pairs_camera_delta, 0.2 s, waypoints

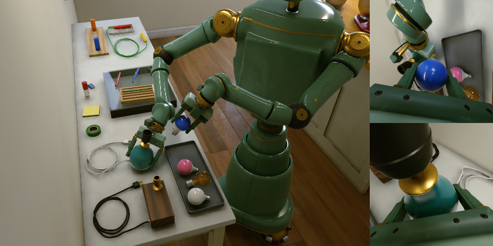R -172 141 1251, -42 89 -19, -91 -41 10, 95. L -13 7 1201, -61 64 47, 78 58 22, 58. Camera 1750, 0 -77 -64

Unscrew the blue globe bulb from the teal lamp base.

R: position x=-6 y=+3 z=+4 rotation rx=-1.5 ry=+5.3 rz=-6.4 grip=-25 | L: position x=+2 y=+17 z=+26 rotation rx=-15.0 ry=+14.6 rz=+10.8 grip=-8
